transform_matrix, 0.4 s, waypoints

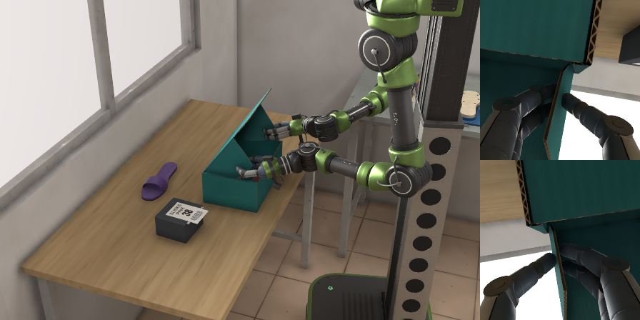R 422 -178 159, 95 -6 -29, 8 99 7, 3, tips 0 -12 145, 12 8 146, -12 8 146. L 489 76 158, 88 -38 -28, 38 92 -6, 0, tips 0 9 144, 12 -6 146, -12 -6 145. Base. Camera 268 1844 1255, 11 -85 -51, -99 -12 0
right matrix: -0.287 0.085 0.954 0.422 0.089 0.994 -0.061 -0.178 -0.954 0.068 -0.293 0.159; gripper: 0.003; thumb: 0.000 -0.012 0.145; index: 0.012 0.008 0.146; middle: -0.012 0.008 0.146
left matrix: -0.286 0.376 0.881 0.489 0.050 0.924 -0.378 0.076 -0.957 -0.064 -0.283 0.158; gripper: 0.000; thumb: 0.000 0.009 0.144; index: 0.012 -0.006 0.146; middle: -0.012 -0.006 0.145
base: 0.000 0.000 0.000

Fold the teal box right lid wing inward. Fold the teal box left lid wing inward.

right matrix: -0.296 0.085 0.951 0.372 0.090 0.994 -0.061 -0.157 -0.951 0.067 -0.302 0.171; gripper: 0.029; thumb: 0.000 -0.027 0.145; index: 0.012 0.019 0.147; middle: -0.012 0.020 0.146
left matrix: -0.296 0.376 0.878 0.490 0.058 0.925 -0.376 0.075 -0.953 -0.060 -0.295 0.156; thumb: 0.000 -0.005 0.138; index: 0.012 0.011 0.137; middle: -0.012 0.003 0.141
base: 0.000 -0.001 0.000
